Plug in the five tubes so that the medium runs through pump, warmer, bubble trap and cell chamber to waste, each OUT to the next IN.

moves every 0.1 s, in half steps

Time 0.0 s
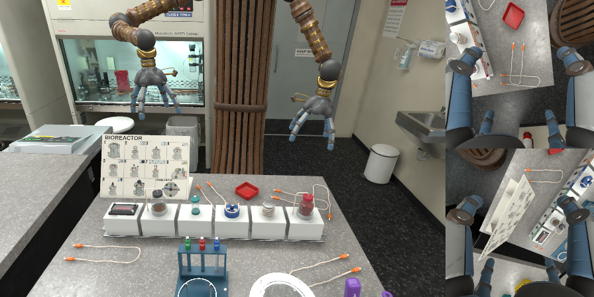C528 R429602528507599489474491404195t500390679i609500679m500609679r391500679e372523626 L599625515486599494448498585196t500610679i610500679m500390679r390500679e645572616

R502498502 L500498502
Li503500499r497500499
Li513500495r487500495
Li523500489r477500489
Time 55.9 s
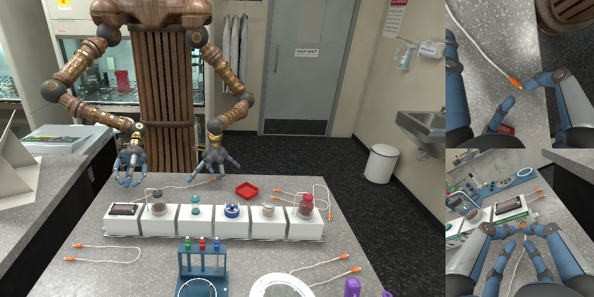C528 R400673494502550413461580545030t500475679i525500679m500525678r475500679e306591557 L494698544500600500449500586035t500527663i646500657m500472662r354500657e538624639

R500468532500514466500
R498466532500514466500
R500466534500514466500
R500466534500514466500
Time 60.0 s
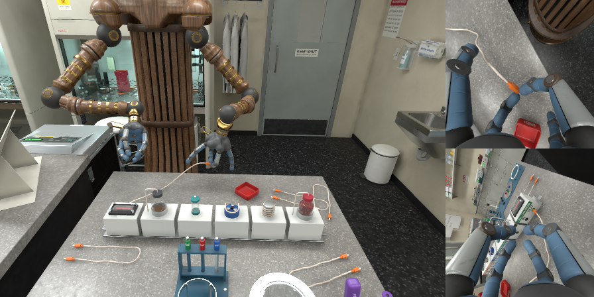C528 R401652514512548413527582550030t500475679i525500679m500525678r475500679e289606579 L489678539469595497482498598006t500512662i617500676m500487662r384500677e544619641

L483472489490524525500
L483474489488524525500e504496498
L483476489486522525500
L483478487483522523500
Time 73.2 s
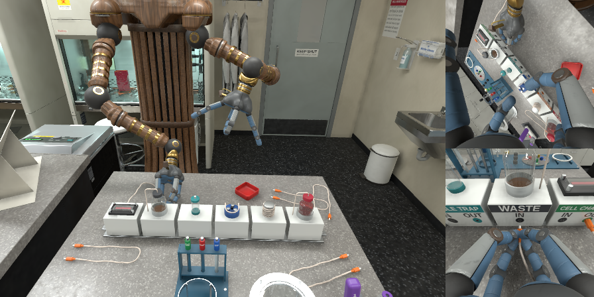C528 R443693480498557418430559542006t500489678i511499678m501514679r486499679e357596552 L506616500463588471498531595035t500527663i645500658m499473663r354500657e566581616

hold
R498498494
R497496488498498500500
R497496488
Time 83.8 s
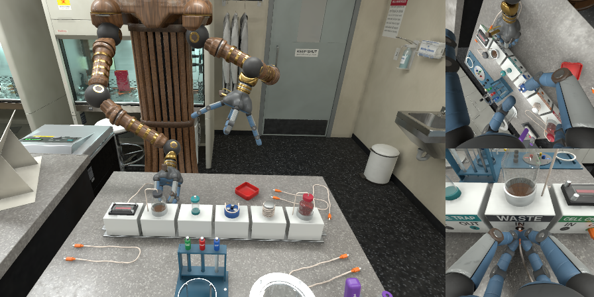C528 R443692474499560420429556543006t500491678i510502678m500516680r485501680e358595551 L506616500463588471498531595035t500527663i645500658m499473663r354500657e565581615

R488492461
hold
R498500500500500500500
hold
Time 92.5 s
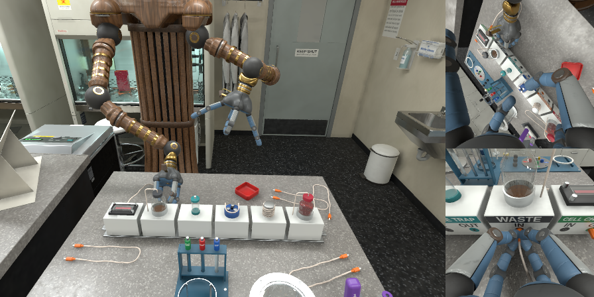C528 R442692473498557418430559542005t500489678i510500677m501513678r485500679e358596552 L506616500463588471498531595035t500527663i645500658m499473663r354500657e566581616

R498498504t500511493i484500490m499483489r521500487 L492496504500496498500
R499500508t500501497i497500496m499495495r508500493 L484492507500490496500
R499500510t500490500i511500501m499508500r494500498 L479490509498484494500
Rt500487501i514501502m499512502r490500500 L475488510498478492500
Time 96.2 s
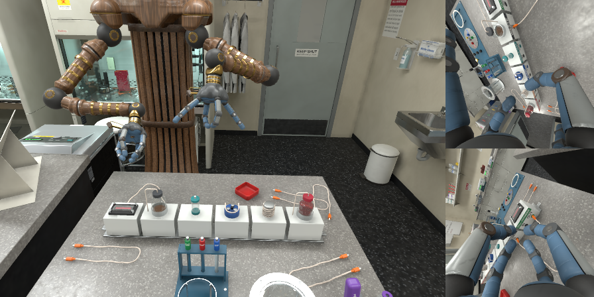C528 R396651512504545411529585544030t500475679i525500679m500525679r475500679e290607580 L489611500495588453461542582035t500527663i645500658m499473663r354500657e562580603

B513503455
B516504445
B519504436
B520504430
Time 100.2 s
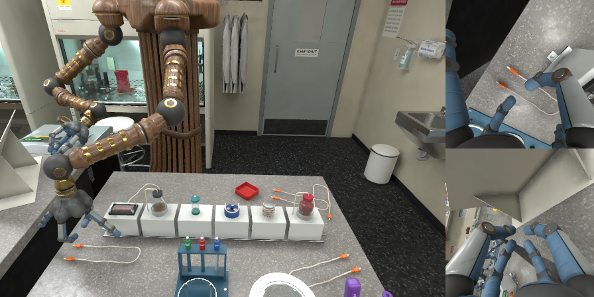C528 R314652518456545422548585522030t500475679i525500679m500525679r475500679e261607633 L375687429500600501514499599035t500527663i645500658m499473663r354500657e453591493

L500560504e473524512
L498542504e474516508
L500528504
L500514502
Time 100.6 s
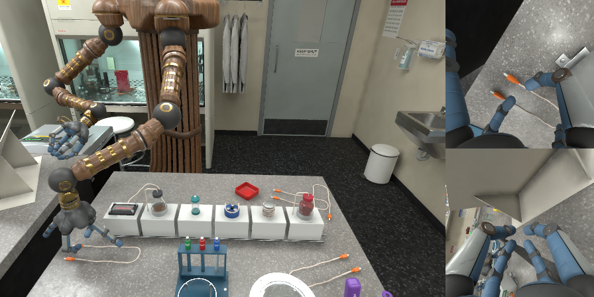C528 R314652518456545422548585522030t500475679i525500679m500525679r475500679e261607633 L375698429500600500514500599035t500527663i645500658m499473663r354500657e450595495

hold
L500496502
hold
hold
hold
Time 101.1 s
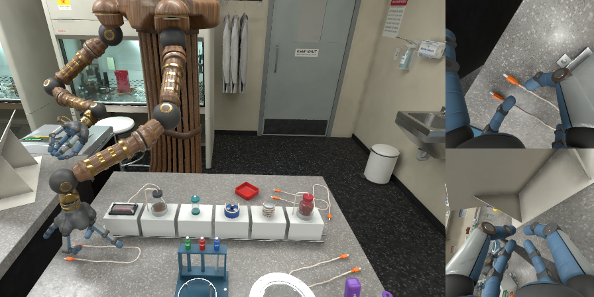C528 R314652518456545422548585522030t500475679i525500679m500525679r475500679e261607633 L375699429500600500514500599035t500527663i645500658m499473663r354500657e449596496

L476502505500502500500t500495500m501505500
L456508507
L462512508t500495500m500505500
L480510505498502500500t500495500m500505500
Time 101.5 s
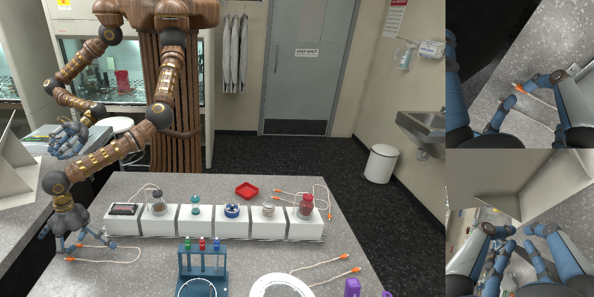C528 R314652518456545422548585522030t500475679i525500679m500525679r475500679e261607633 L368701430500600500515500599025t500523663i645500658m500478663r354500657e442596496

L488510505t500495500m500505500
L492508504t500495500m500505500
L494506504t500495500m500505500
L494504502500502500500t500495500m500505500
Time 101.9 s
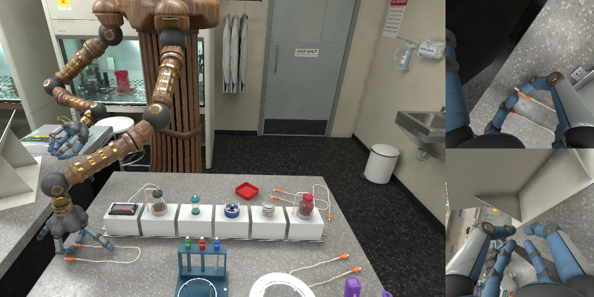C528 R314652518456545422548585522030t500475679i525500679m500525679r475500679e261607633 L366703430500600500516500599012t500516663i645500658m500484663r354500657e440597496

L496502502t500495500m500505500
Lt500495500m500506499
L500498504t500499499i500500501m500503497r501500501
Lt500496496i497500503m500508493r505500504
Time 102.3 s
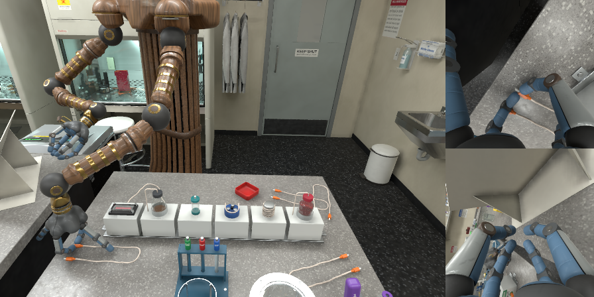C528 R314652518456545422548585522030t500475679i525500679m500525679r475500679e261607633 L365703430500600500517500599007t500513664i646500657m500486664r354500657e439597496

Lt500493493i492500506m500513489r507500506
L502496502t500492493i492500506r508500506
L518486503t500491493i492500506m499513490r508500506
L534474502i492500506r508500506
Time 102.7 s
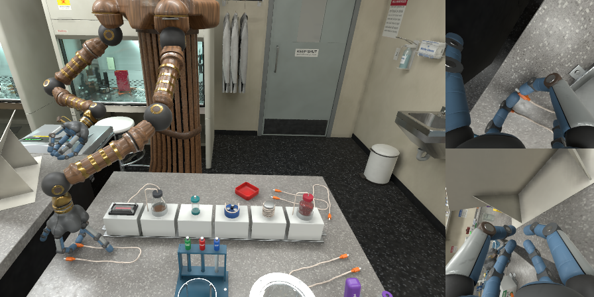C528 R313652518456545422548585522030t500475679i525500679m500525679r475500679e261607633 L368702430500600500517500599006t500513662i637500665m501487662r364500665e441597496

L542448501i492500505r508500505e550484491
L538424502i492500505r508500505e555472487
L530408500i492500505r508500505e547466483
L520400503502498500500i492500505m499513491r508500505e537464484
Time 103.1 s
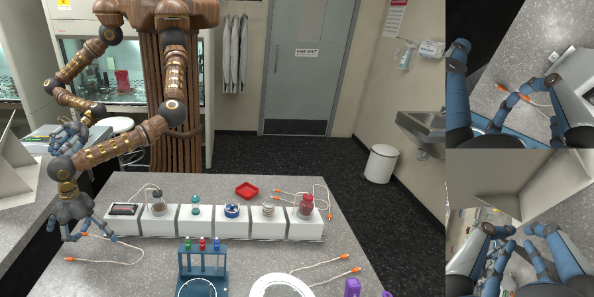C528 R314652518456545422548585522030t500475679i525500679m500525679r475500679e261607633 L376685430500600499517501599006t500513662i627500671m501487662r373500671e455592494

L512394501500492504500i492500504r509500505e537466488
L506394504501486510500i492500504r508500504e542472491
L504394504501480516500i493500504e544480497
L504396502501476520500r505500502e544486503
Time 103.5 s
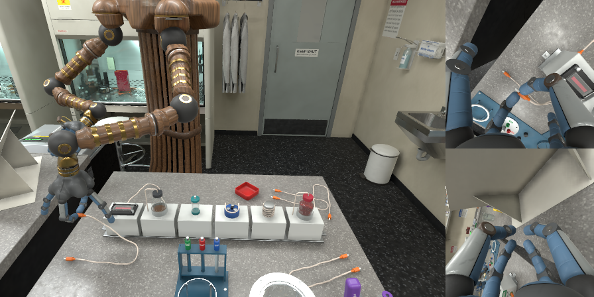C528 R314652518456545422548585522030t500475679i525500679m500525679r475500679e261607633 L377662430490600498505503600006t500513662i618500676m501487663r382500676e467587493

L504400502503474522500e540490505
L502408502503472524500e537496508
L500414500503472524500e533500510
L500418500505472524500e527504510
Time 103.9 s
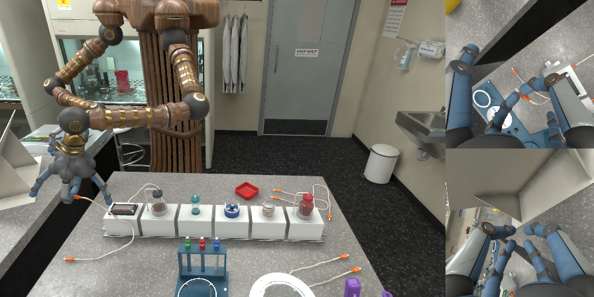C528 R314652518456545422548585522030t500475679i525500679m500525679r475500679e261607633 L377643429474596496483500599006t500513662i616500677m501487663r384500677e477585496

L500422500505472524500e523506511
L500426500505474524500e521506511
L502428500507474524500e519508511
L502430500510474525500e515510511
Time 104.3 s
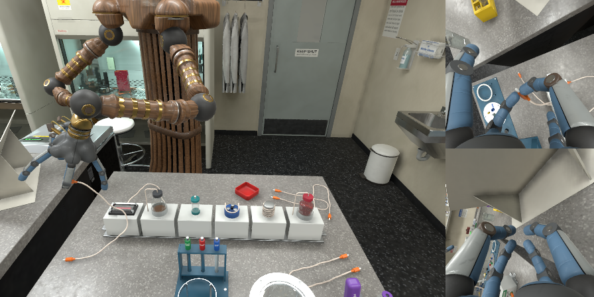C528 R314652518456545422548585522030t500475679i525500679m500525679r475500679e261607633 L377627429458591493464490593006t500513662i616500677m501487663r384500677e484587499

L500432500510476525500e513510511
L500434500511476523500
L502436500511476523500
L502436498512478525500
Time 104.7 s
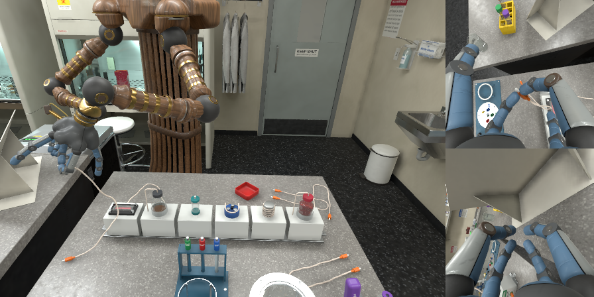C528 R314652518456545422548585522030t500475679i525500679m500525679r475500679e261607633 L377612428443582491450475583006t500513662i616500677m501487663r384500677e487590502

L500436500514478525500m497513490
L502436500514478525500e506508508
L502436498516480525500e506504506
L502436498516480525500e500508506
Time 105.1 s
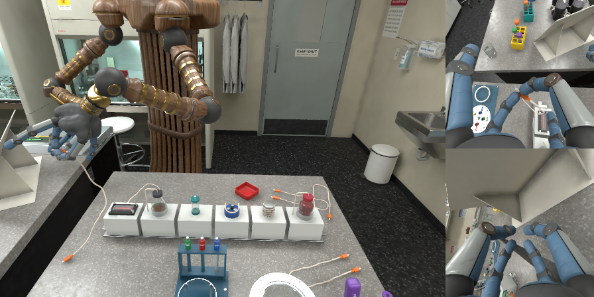C528 R314652518456545422548585522030t500475679i525500679m500525679r475500679e261607633 L377598427430571490444455570006t500513662i616500677m501487663r384500677e489592504

L500438498516482525500e496510504
L500436500518482527500e496510504
L500436498520484527500
L502436498520484525500
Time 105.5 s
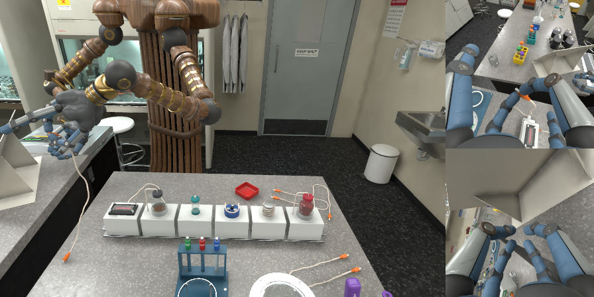C528 R314652518456545422548585522030t500475679i525500679m500525679r475500679e261607633 L377584425419558489446436555006t500513662i616500677m501487663r384500677e489594506

L500434498520484525500
L500432498520486527500
L500432498520488527500e494502498
L500430498522488527500e496498496
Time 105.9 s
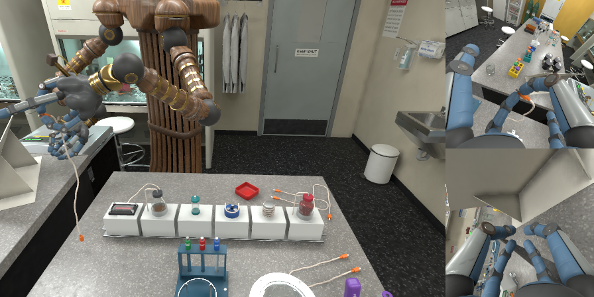C528 R314652518456545422548585522030t500475679i525500679m500525679r475500679e261607633 L377568424410543487456418537006t500513662i616500677m501487663r384500677e488595506

L502426496522488527500e492498495
L500426496522490527500e490498493
L500422496522492527500
L500416496522492527500
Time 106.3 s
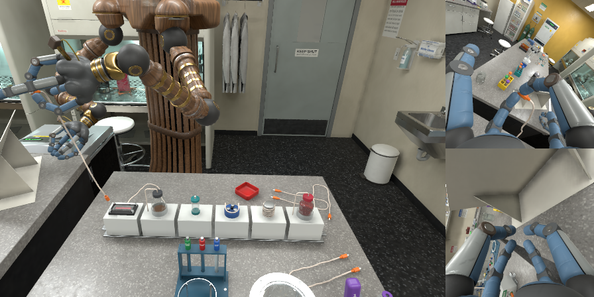C528 R314652518456545422548585522030t500475679i525500679m500525679r475500679e261607633 L377551422405527486471406519006t500513662i616500677m501487663r384500677e487594505

L500412496522494525500
L500410496522494525500
L500418498519496521500e491480485
L498430498513498517500e495476484
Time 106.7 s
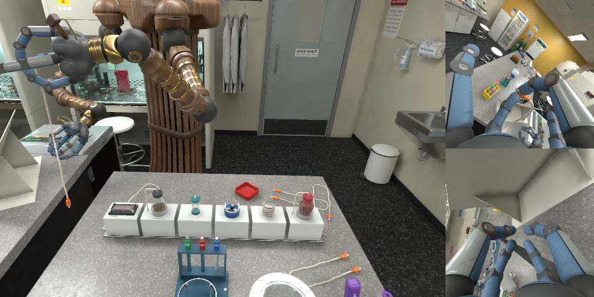C528 R314652518456545422548585522030t500475679i525500679m500525679r475500679e261607633 L377532421402513486487401503006t500513662i616500677m501487663r384500677e485591501

L500448500509498511500e493484488
L500464500506498508500e491488491
L500478502
hold
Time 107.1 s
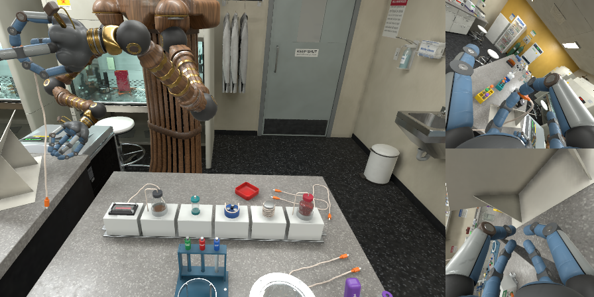C528 R314652518456545422548585522030t500475679i525500679m500525679r475500679e261607633 L377526420401509486491400499006t500513662i616500677m501487663r384500677e485587499

hold
hold
B499500502
B496500511
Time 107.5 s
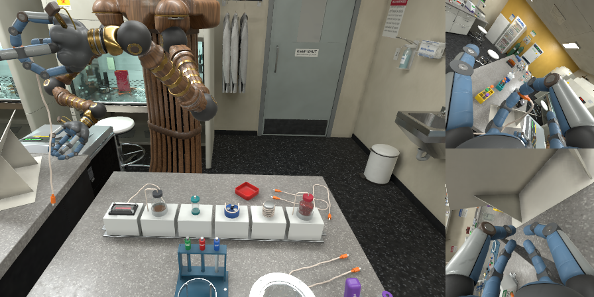C528 R314652518456545422548585522030t500475679i525500679m500525679r475500679e261607633 L377526420401509485491400499006t500513662i616500677m501487663r385500677e485587500

B492500525
B488499539
B484499550
B481498559
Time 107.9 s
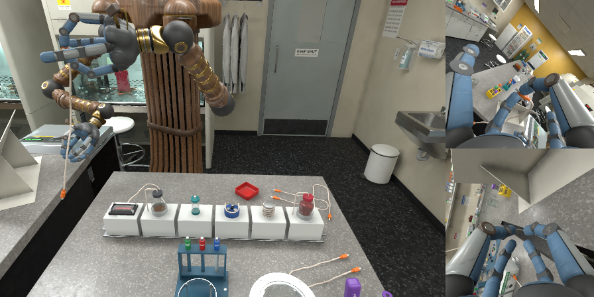C528 R335652512467545417545585528030t500475679i525500679m500525679r475500679e266607622 L410526423404509472492400498006t500513662i616500677m501487663r385500677e503588514

B479498566
B477498571
B477498572
B478498572
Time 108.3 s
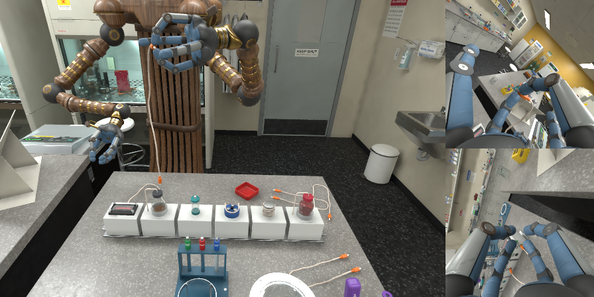C528 R369652508486545412538585537030t500475679i525500679m500525679r475500679e278607601 L462526438413508452493400496006t500513662i616500677m501487663r385500677e532588546

B479498569
Lm497513491 B480498562
B483498553
B487499543
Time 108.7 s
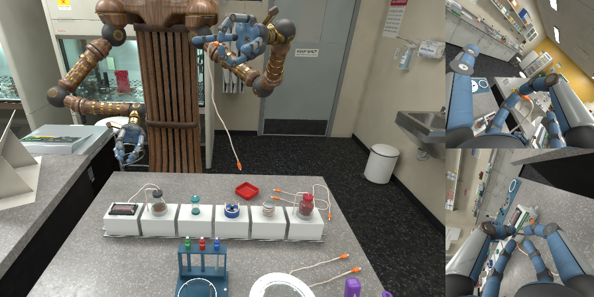C528 R398652511502545411530585543030t500475679i525500679m500525679r475500679e292607585 L502526460423508437493400495006t500513662i616500677m500487663r385500677e552587580

B490500531
B494500517
hold
hold
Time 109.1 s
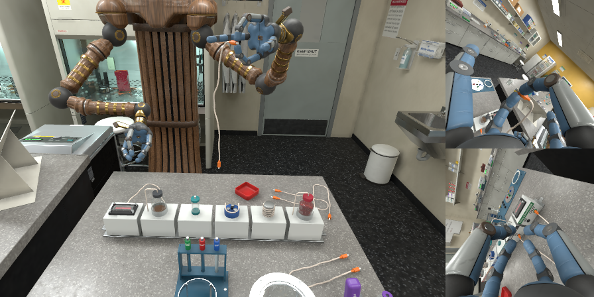C528 R405652513506545411528585545030t500475679i525500679m500525679r475500679e297607581 L511526466426508434494400494006t500513662i616500677m500487663r385500677e557587591

hold
hold
hold
L492498527
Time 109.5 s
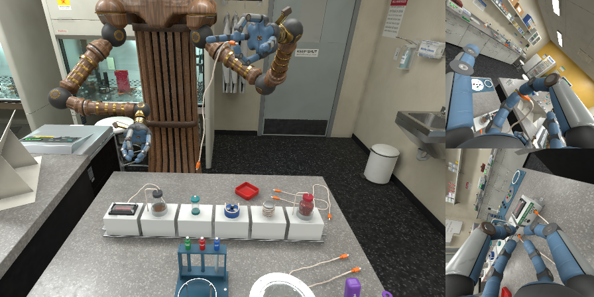C528 R404652512506545411528585545030t500475679i525500679m500525679r475500679e297607581 L511526465426509434494400494006t500513662i616500677m500487663r385500677e557588591

L481500545500502500500
R496498502 L472504564500506502500
L467508578500508502500
L463518582500510502500e493546541
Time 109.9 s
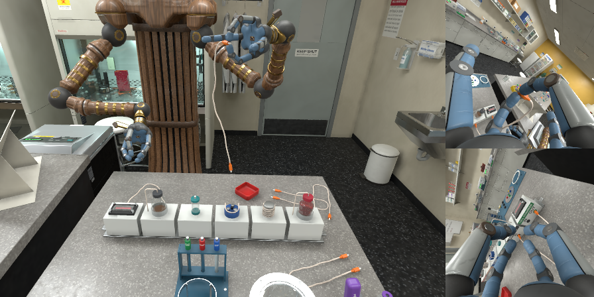C528 R404652513506545411528585545030t500475679i525500679m500525679r475500679e297607581 L505528480423508436495400494006t500513662i616500677m500487663r385500677e557595598

L463530582500512504500e485552543
L465548574500512504500e472562540
L464564560500514504500e464566536
L465576544500514504500e456566531
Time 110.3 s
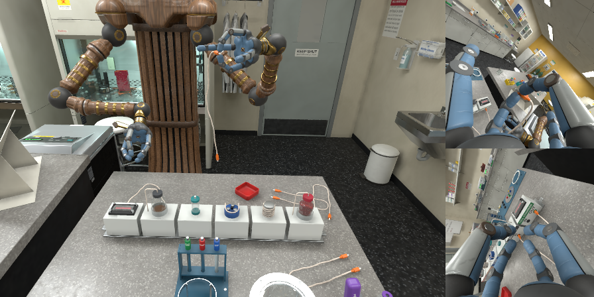C528 R404652513506545411528585545030t500475679i525500679m500525679r475500679e297607581 L497539495418505443498400495006t500513662i616500677m500487663r385500677e551608608

L468584532500514504500e452562527
L471590524500516504500e451556523
L473590518500516504500e451550517
L475590514500516504500e453544515
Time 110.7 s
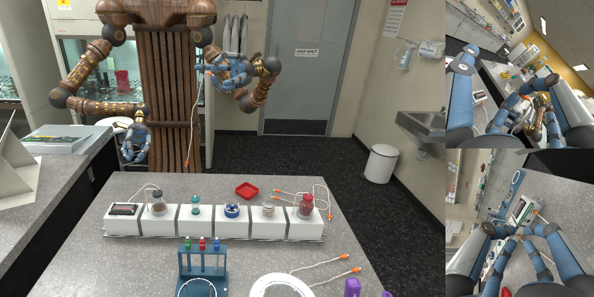C528 R404652513506545411528585545030t500475679i525500679m500525679r475500679e297607581 L492557499413502450501400495006t500513662i616500677m500487663r385500677e540622614

L473590512500516504500e455538515
L471590512502514504500
L467590512502514502500
L465588512500516502500
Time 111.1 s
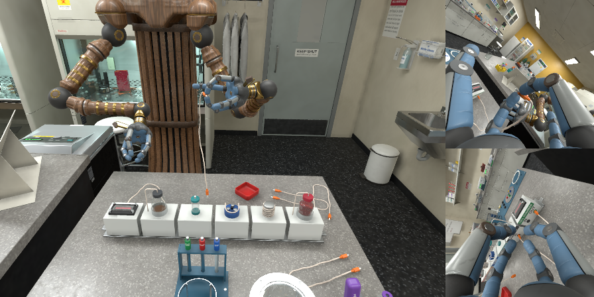C528 R404652513506545411528585545030t500475679i525500679m500525679r475500679e297607581 L486578502408498460504400495006t500513662i616500677m500487663r385500677e528631618

L465586512500516504500
L463586512502514504500
R500498504 L461586512502514502500e472516506
R516494507498496496500 L459584513500514502500e476512503
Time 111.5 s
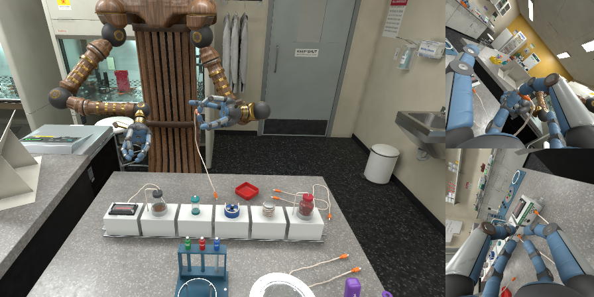C528 R404652513506545411528585545030t500475679i525500679m500525679r475500679e297607581 L477597504404495471507400494006t500513662i616500677m500487663r385500677e519636620

R535488512497492490500 L459584513500514502500e474510502
R551486515497484484500 L459584511500514502500e474510498
R561484518497478480500 L461584510500512502500e478508497
R561484518499476476500 L459584513502512502500e480508497
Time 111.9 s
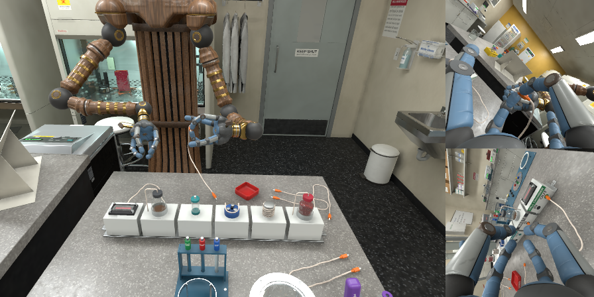C528 R418648516523541412533582547030t500475679i525500679m500525679r475500679e298607580 L468619507402492482510401493006t500513662i616500677m500487663r385500677e512639621

R559484518498474474500 L459584513502512502500e484506495
R559484518498472474500 L459584511500510500500e486504493
R559484516498472474500 L461580510500508500500e487502491
R559484516499472476500 L465572510500508500500
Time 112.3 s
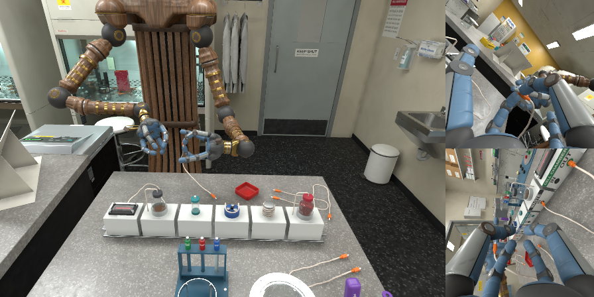C528 R432645520547534418539575553030t500475679i525500679m500525679r475500679e296607581 L459637510401490489511401492006t500513662i616500677m500487663r385500677e508641620

R559484516499474478500 L471560510502506500500
R555486515499480482500 L478544507
R549490513501486488500 L484530507500502498500
R540496502500492494500 L492516504
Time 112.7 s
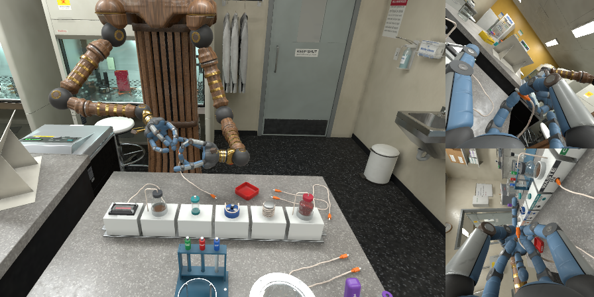C528 R445642522560528425539571559030t500475679i525500679m500525679r475500679e299607580 L454647511401489492511401492006t500513662i616500677m500487663r385500677e506641619

R535506488
R531510482
R525508484
R519504489
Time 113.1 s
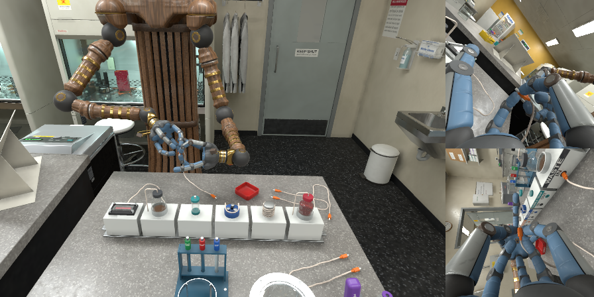C528 R451644518561528426539571559030t500475679i525500679m500525679r475500679e305609577 L455647511401490492511401492006t500513662i616500677m500487663r385500677e506641619

R514504495
R506500500
R500498500
hold
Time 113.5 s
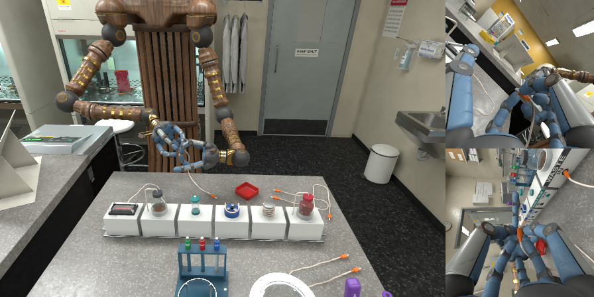C528 R453645518561528426539571559030t500475679i525500679m500525679r475500679e307610576 L455647511401490492511401492006t500513662i616500677m500487663r385500677e506641619

hold
hold
hold
hold
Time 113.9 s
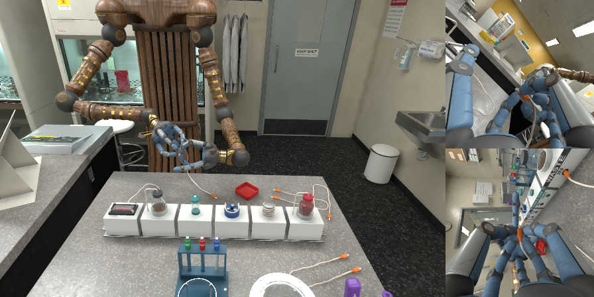C528 R453645517561528426539571559030t500475679i525500679m500525679r475500679e307610576 L455647511401490492511401492006t500513662i616500677m500487663r385500677e506641619

hold
hold
hold
hold
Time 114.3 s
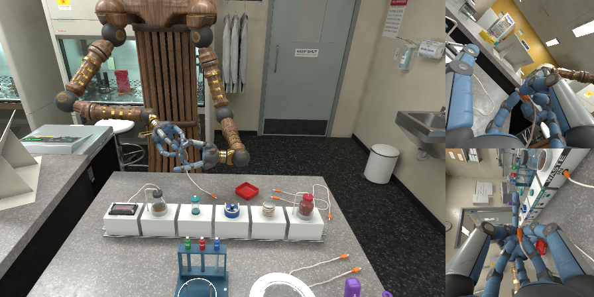C528 R453645517561528426539571559030t500475679i525500679m500525679r475500679e307610576 L455647511401490492511401492006t500513662i616500677m500487663r385500677e506641619

hold
hold
hold
R500502504495506488500t500501500i499500500r502500500
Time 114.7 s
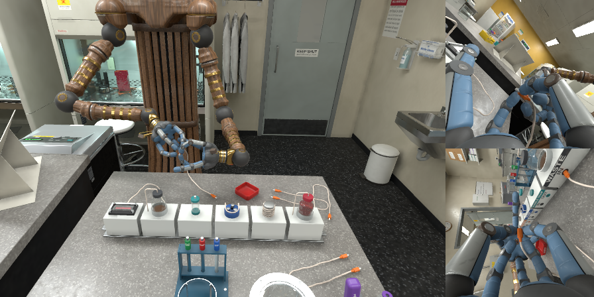C528 R453645517561528426539571559030t500475679i525500679m500525679r475500679e307610576 L455647511401490492511401492006t500513662i616500677m500487663r385500677e506641619

R504506504493512476500t500505500i495500500m500496500r506500500
R502506504493512478500
R502502506493508486500t500505500i495500500m500495500r506500499
R500502504496504492500t500505500i495500500m500495500r506500499 L498498502
